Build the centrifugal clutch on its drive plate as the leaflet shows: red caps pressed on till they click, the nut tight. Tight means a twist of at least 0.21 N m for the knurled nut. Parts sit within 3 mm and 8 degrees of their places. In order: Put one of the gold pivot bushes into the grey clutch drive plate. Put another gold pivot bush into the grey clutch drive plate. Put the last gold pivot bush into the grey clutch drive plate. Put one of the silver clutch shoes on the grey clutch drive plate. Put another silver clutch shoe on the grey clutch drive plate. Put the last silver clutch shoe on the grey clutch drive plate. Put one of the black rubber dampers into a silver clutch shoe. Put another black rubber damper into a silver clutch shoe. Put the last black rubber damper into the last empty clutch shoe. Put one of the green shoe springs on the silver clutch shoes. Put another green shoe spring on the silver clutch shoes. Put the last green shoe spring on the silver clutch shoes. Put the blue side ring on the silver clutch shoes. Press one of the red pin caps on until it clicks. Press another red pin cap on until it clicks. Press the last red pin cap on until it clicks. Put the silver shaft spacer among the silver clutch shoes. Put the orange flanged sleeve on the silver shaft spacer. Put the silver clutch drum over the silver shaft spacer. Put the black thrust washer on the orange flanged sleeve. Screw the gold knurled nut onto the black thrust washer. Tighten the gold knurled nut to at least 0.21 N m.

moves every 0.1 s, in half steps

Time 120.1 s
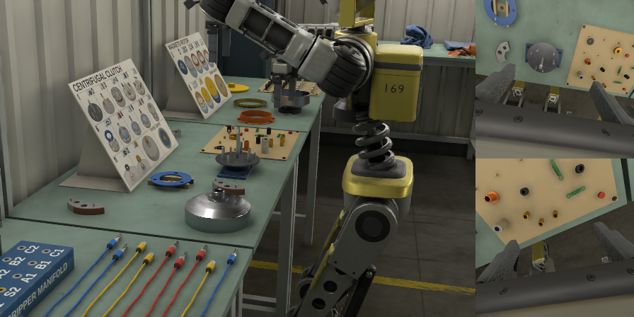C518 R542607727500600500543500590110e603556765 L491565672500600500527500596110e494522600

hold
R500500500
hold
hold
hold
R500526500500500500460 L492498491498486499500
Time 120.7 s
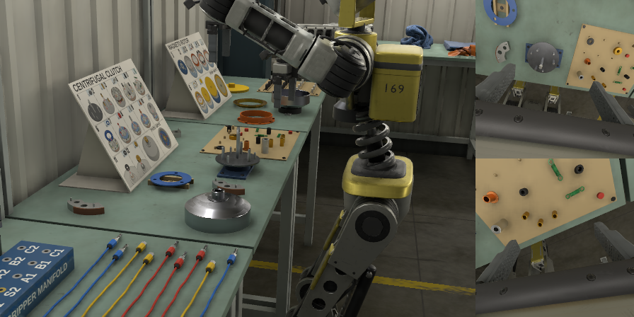C518 R542607727500600500543500590110e603556765 L491565672500600500527500596110e494522600

R500554500499500502460 L484498479498472496500
R500578500499500502460 L476502470499464494500
R500586500500500500460 L471508463499462494500
R500574497500500500471 L468512460501462496500
R500552500 L465514458501464496500
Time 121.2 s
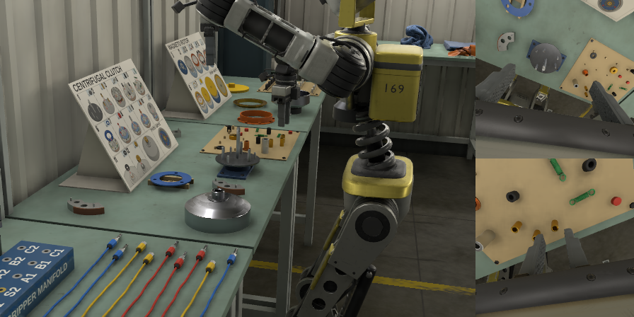C518 R542626727500600500543500590029e602559765 L485566664504600500496500600110e493523593

R500526500 L463516454499464494500
R500508500 L461518452499462494460
L460520451501462496460
L458520450501464496460
L457522451502464494468e499510455
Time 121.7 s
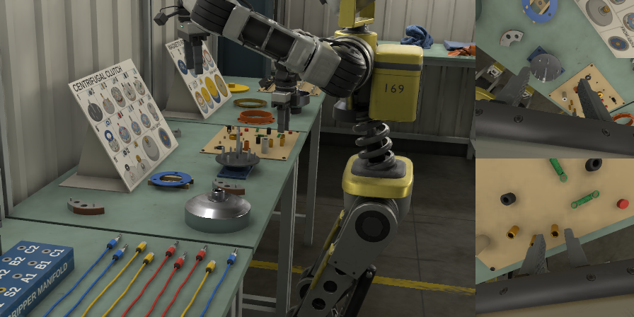C518 R542629727500600500543500590029e601560765 L475571651508600503462500593070e490526581

R500500500 L456524450502462494500
L455522447503462497500
L455524447503464497500
L454524446503464497500
L452524448504462495500
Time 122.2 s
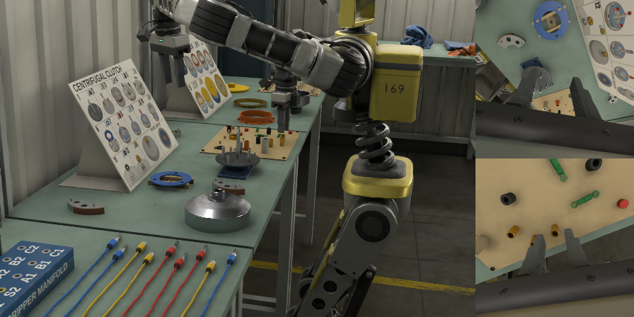C518 R542629727500600500543500590029e601560765 L463577637510599509433500574048e491530568

L454524446504462495500
L454526446503464497500
L452526448504464498500
L452528448504462498500
L454528446504462498500e507512470
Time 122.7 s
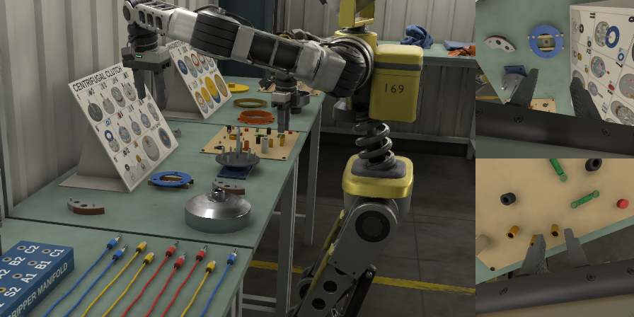C518 R542629727500600500543500590029e601560765 L450584623509598517412500547048e492536559

L452526448504462498500
L452526448506464499500
L452528448506464499500
L452526448506462499500
L454526449506462499500
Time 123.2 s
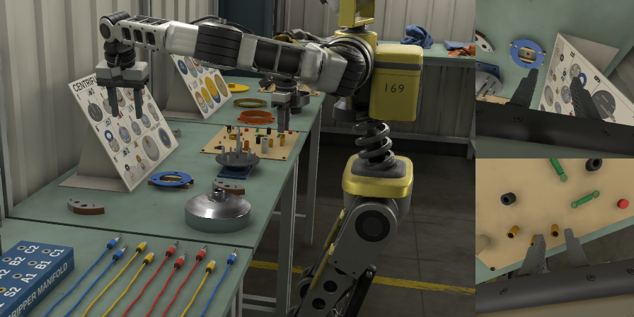C518 R542629727500600500543500590029e601560765 L438591609504597524401500514048e493540552

L454528449504464501500
L454528452504464501500
L456528453504462501500
L457526451504462501500
L459528453504462501500
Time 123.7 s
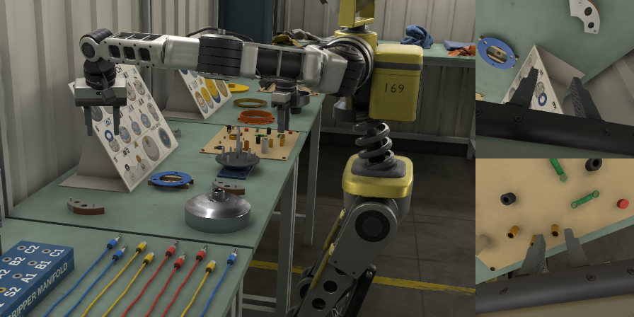C518 R542629727500600500543500590029e601560765 L426598595494596528402500480048e494545549

L460526457506462502500
L464526462506464502500
L467524465505464504500
L472524471503466503500
L479522478503472503500
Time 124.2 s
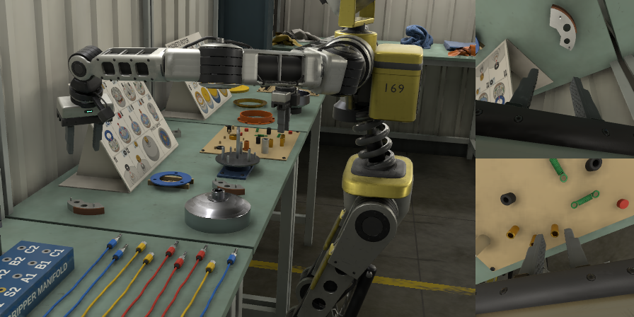C518 R542629727500600500543500590029e601560765 L416605585483594529414500448048e494549548

L489514488502484501500
hold
hold
hold
hold
R501508498
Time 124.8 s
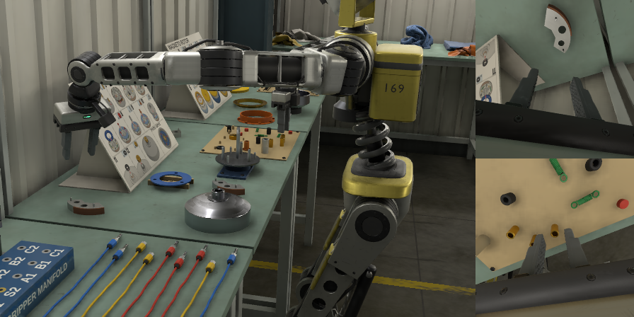C518 R542629727500600500543500590029e601560765 L415607584481594528418500442048e494550547

R501518498
R501522498
R500520500
R499516502
R500514500
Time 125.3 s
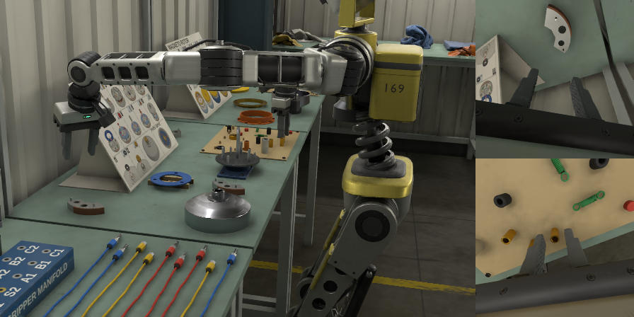C518 R542634727500600500543500590029e600561765 L415607584481594528418500443048e494550547

L500500500500498500500
hold
hold
R500500500500498500471
hold
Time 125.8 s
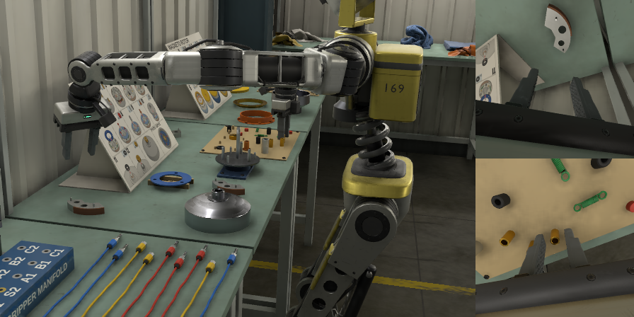C518 R542635727500600500543500590017e600562765 L415607584480594528419500442048e495550547

R500500500500500500500
hold
hold
hold
R500486500
R498472496
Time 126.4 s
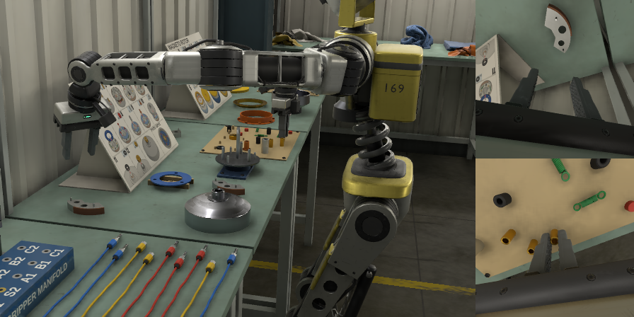C518 R542633727500600500543500590012e600561765 L415607584480594528419500442048e495550547

R489460475
R480454449
R470456423
R463464410
R461472403e370560481
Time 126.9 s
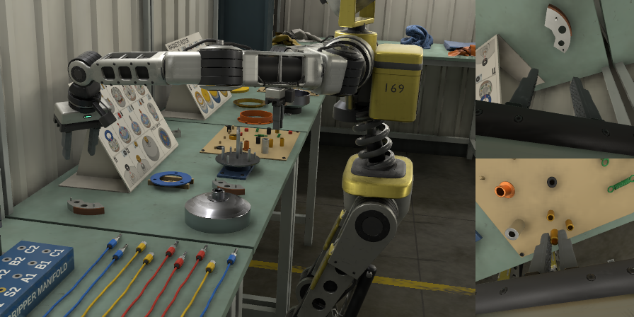C518 R535622709500600500543500590012e585570765 L415607584480594528419500442048e495550547

R461476400 Le502492501
R461478400
R461480400e367514441
R461484397e372480441
R461486397e380460432
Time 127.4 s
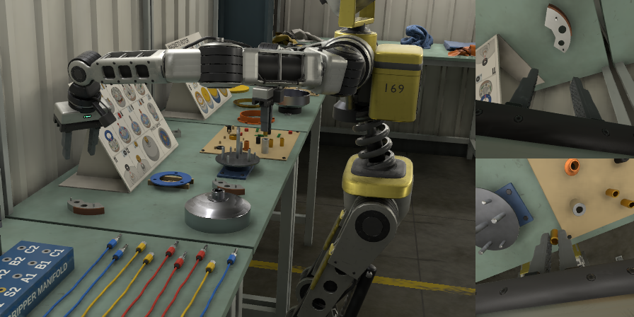C518 R525617682500600500543500590012e549577752 L415607584480594528419500442048e495548547

R461488400e396472424
R461488400e408472416
R462494401e421472414
R464498408
R473506429
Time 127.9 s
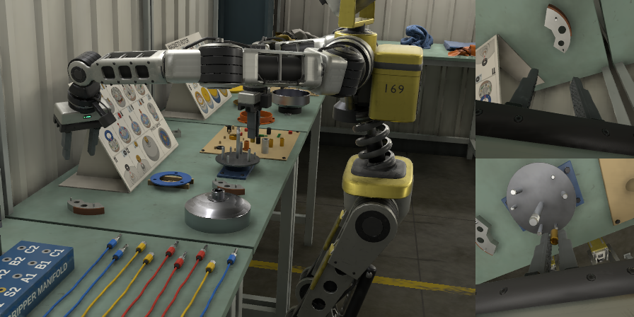C518 R515616657500600500543500590012e525569730 L415607584480594528419500442048e495549547

R480510452
R491510477
hold
R500500500
hold
hold
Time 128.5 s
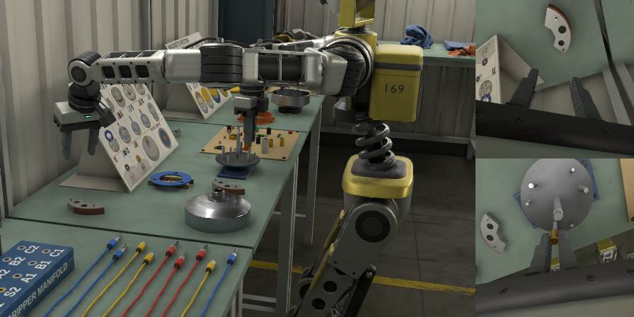C518 R513617652500600500543500590012e522570724 L415607584480594528419500442048e495549547

R500504500
R502508501
R502510501
R500510500
R500512500
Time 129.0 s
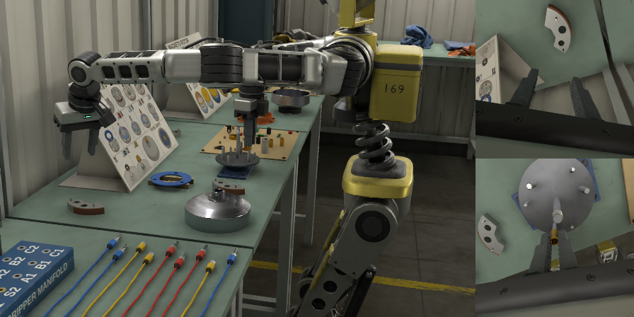C518 R513619652500600500543500590012e523571724 L415607584480594528419500442048e495549547

R501516498
R500524500
R500526500
R500526500
R500522500
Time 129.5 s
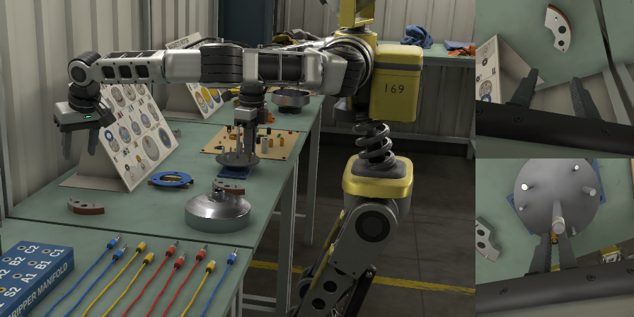C518 R513625652500600500543500590012e523574724 L415607584480594528419500442048e495549547

R500518500
R500512500
hold
hold
hold
R500500500500500500510
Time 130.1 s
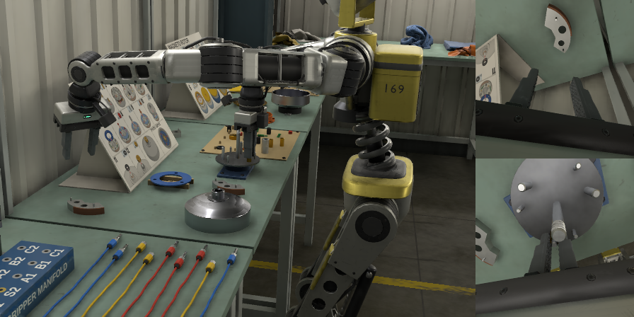C518 R513628652500600500543500590012e524576724 L415607584480594528419500442048e495549547

R500500500500500500508
hold
hold
R500492500
R500478500
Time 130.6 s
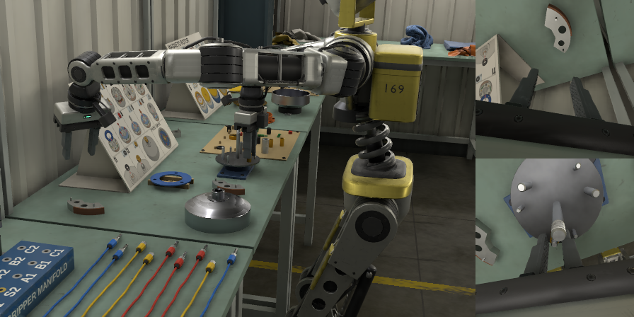C518 R513627652500600500543500590020e524575724 L415607584480594528419500442048e495549547

R500468500
R500466500
R507468516
R520474548
R533486576500500500509
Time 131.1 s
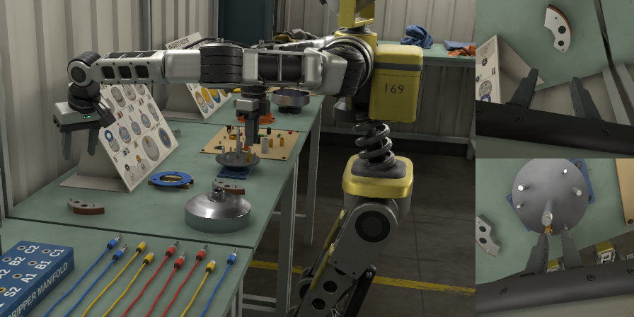C518 R515619657500600500543500590020e525571728 L415607584480594528419500442048e495549547

R537496593
R542504600
R544510601
R544514601
R542514600
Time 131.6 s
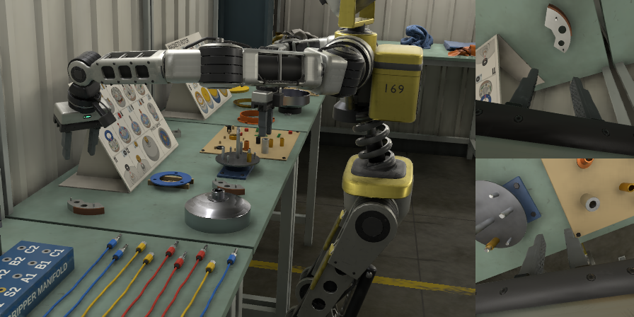C518 R526620683500600499543501590029e547570752 L415607584480594528419500442048e495549547

R542516600
R542518600
R542522597
R539524594
R533526579
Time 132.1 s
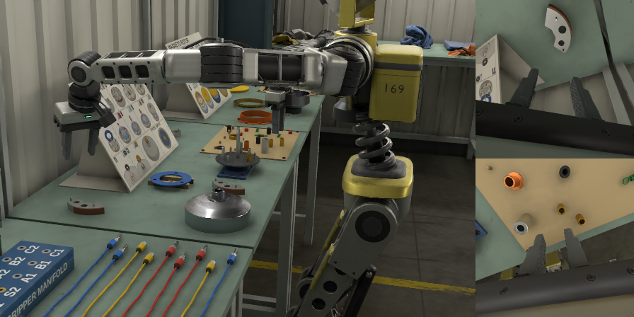C518 R537625709500600499543501590029e582565766 L415607584480594528419500442048e495549547

R524526556
R513522531
hold
R500502503
hold
hold
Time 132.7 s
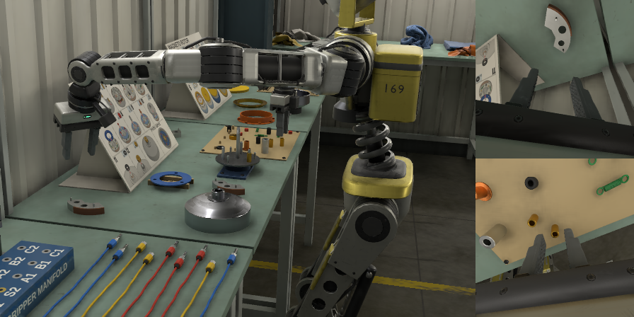C518 R540629717500600500543500590029e592563766 L415607584480594528419500442048e495549547

R501508498
R501518498
R503522500
R503520500
R500516500
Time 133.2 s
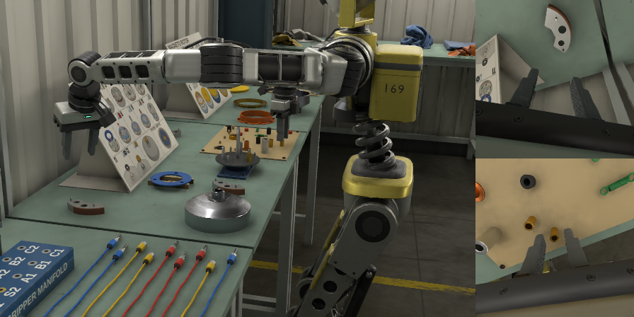C518 R540634717500600500543500590029e592564766 L415607584480594528419500442048e495549547

R498512499
R500508500
hold
hold
R500498500500500500471
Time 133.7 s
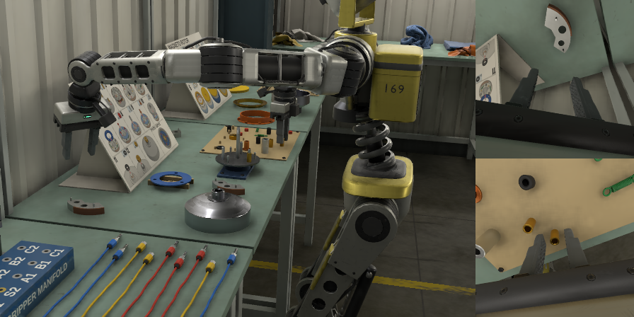C518 R540635717500600500543500590026e591564766 L415607584480594528419500442048e495549547

hold
hold
hold
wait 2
R500488500
R498474496
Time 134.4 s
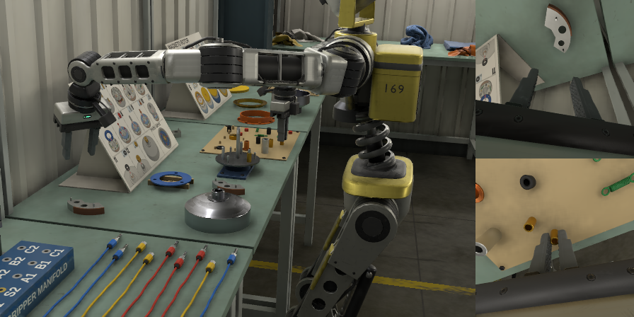C518 R540633717500600500543500590012e591564766 L415607584480594528419500442048e495549547

R487462481
R472456461
R461458444e411510494
R452462432e391508487
R448468428e384510477
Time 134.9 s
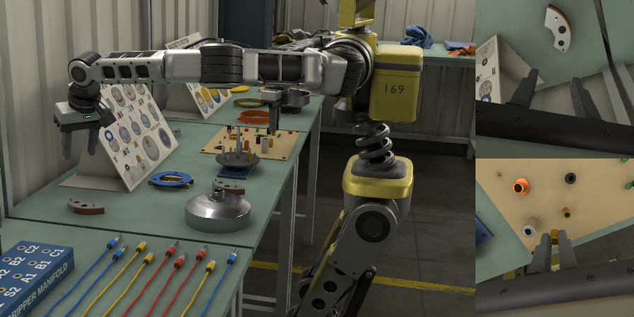C518 R531623704500600500543500590012e575565765 L415607584480594528419500442048e495549547

R448470425
R448474425
R447476423
R447480423
R447484423
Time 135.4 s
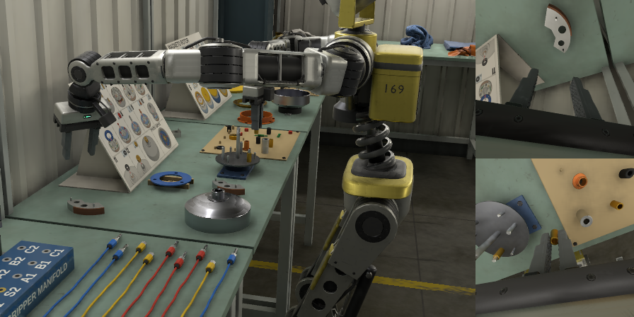C518 R517616683500600500543500590012e546567752 L415607584480594528419500442048e495549547

R448488428
R453494435
R466504451
R477512468
R490512484
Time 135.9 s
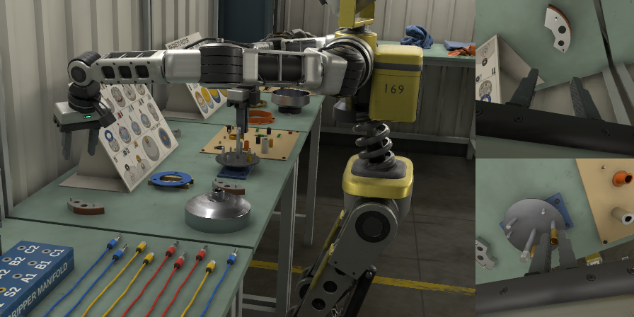C518 R508617670500600500543500590012e531568738 L415607584480594528419500442048e495549547

hold
R500500500
hold
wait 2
R500504500
R500508500
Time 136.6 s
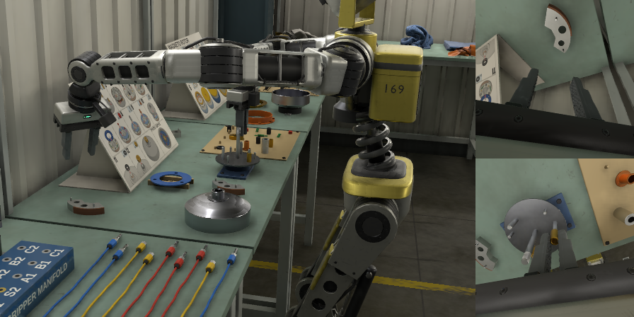C518 R508617670500600500543500590012e531569738 L415607584480594528419500442048e495549547

R500510500
R500510500
R500514500
R500518500
R500522500
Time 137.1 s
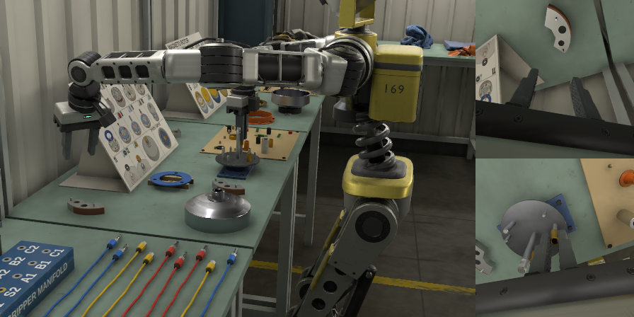C518 R508621670500600500543500590012e531570738 L415607584480594528419500442048e495549547

R500526500
R500526500
R500522500
R500516500
R500512500
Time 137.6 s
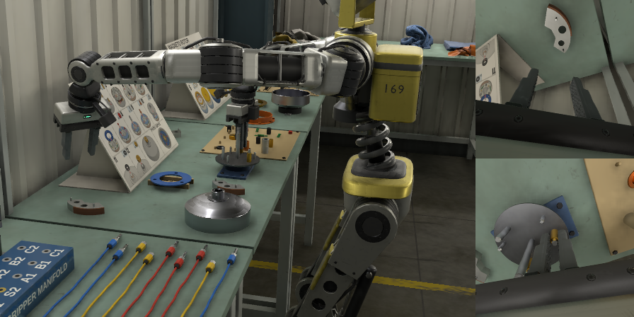C518 R508627670500600500543500590012e532573738 L415607584480594528419500442048e495549547

R500506500
hold
hold
R500500500500500500510
R500500500500500500508
hold
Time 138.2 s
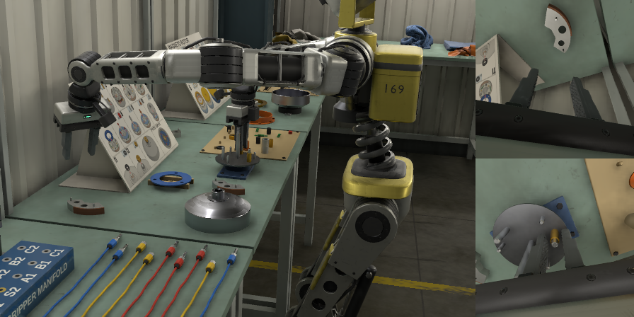C518 R508627670500600500543500590022e532574738 L415607584480594528419500442048e495549547

hold
R500492500
R500478500
R500468500
R500466500
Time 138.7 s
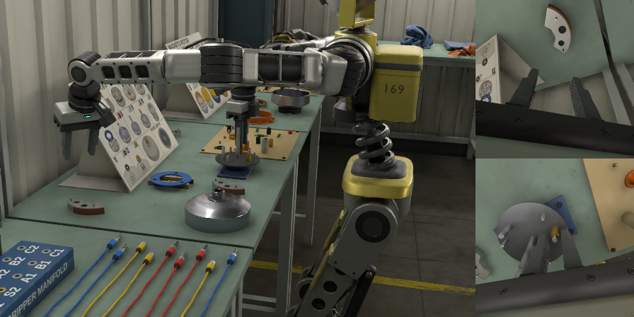C518 R508623670500600500543500590020e532572738 L415607584480594528419500442048e495549547

R507470514
R521476538
R534486562500500500509
R543498577
R546508582
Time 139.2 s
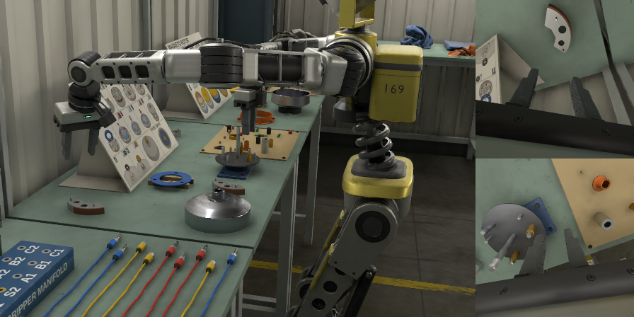C518 R514618681499600499543501590029e541569748 L415607584480594528419500442048e495549547

R546514585
R545518584
R545522584
R544524578
R542528574
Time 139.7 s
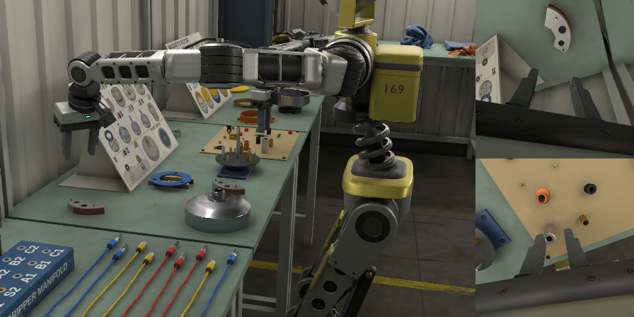C518 R526623704499600499543501590029e568567763 L415607584480594528419500442048e495549547

R534528559
R521528541
R511520522
R504510508
hold
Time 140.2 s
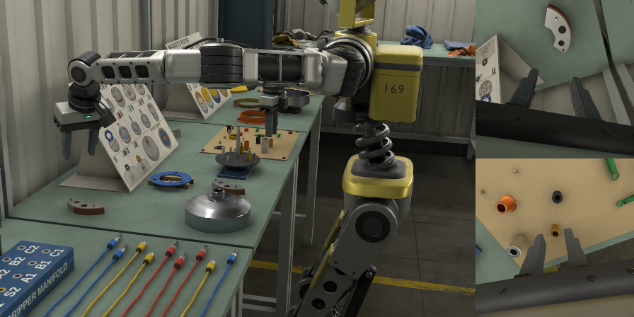C518 R531629713500600499543501590029e581566765 L415607584480594528419500442048e495549547

hold
R500508500
R501518498
R501522498
R500520500
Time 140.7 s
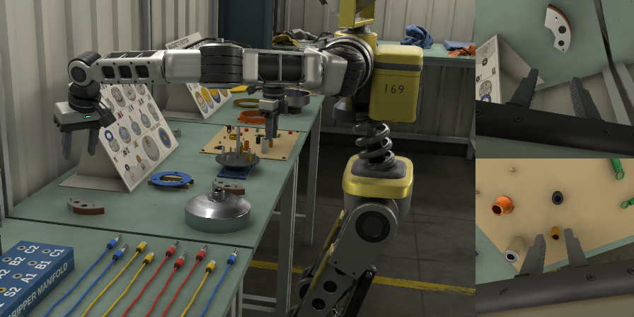C518 R531633713500600500543500590029e580567765 L415607584480594528419500442048e495549547

R500516500
R500512500
R500508500
hold
hold
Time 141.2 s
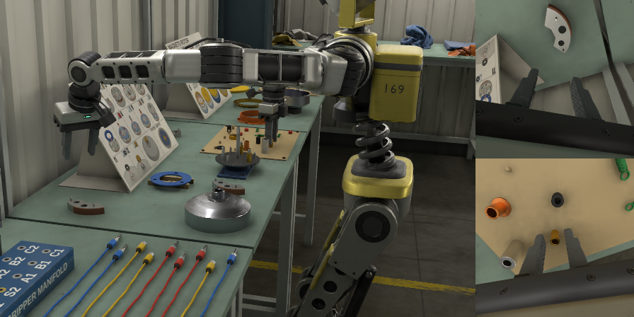C518 R531635713500600500543500590029e580568765 L415607584480594528419500442048e495549547

R500498500500500500471
hold
R500500500
hold
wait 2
R500486500
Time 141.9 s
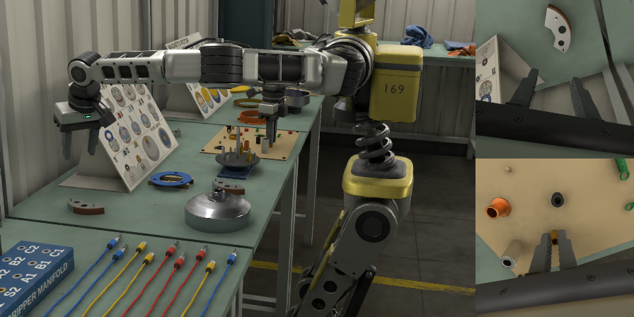C518 R531635713500600500543500590012e580568765 L415607584480594528419500442048e495549547

R500472497
R492456485e482484500
R480446471
R467446452
R458454434
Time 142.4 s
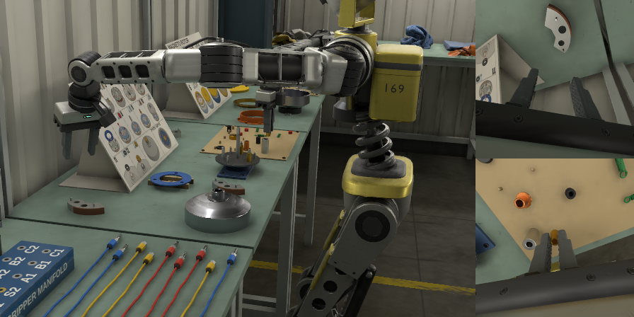C518 R528624707500600500543500590012e572566764 L415607584480594528419500442048e495548547

R450464425
R447472423
R449478421
R448482418
R448486418
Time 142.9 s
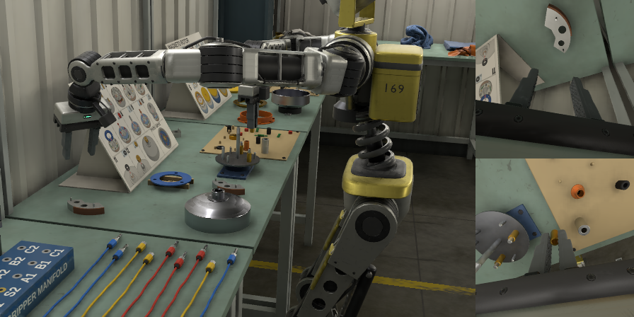C518 R514616686500600500543500590012e545567751 L415607584480594528419500442048e495548547

R447488420e420490431
R447492420e430492431
R448496418
R450502422
R454506430
